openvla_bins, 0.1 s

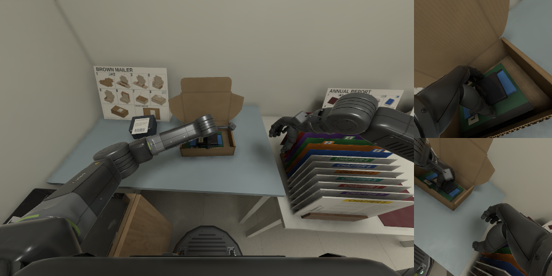R 263 13 511, -13 71 69, -15 -70 70, 62, tips 15 8 125, 21 85 125, 4 86 125, -12 87 121, -28 88 109. L 7 0 717, 0 64 77, 4 77 -64, 92, tips 15 7 125, 21 -100 125, 4 -100 126, -12 -101 121, -27 -97 106. Base. Head 0 49. Camera 585, 0 -66 -75

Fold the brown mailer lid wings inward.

125 121 129 129 129 132 156 128 132 128 128 126 128 128 128 128 128 128 128 128 128 128 128 121 120 128 128 128 244 128 128 128 128 128 128 128 128 128 128 128 128 128 128 128 128 128 128 128 128
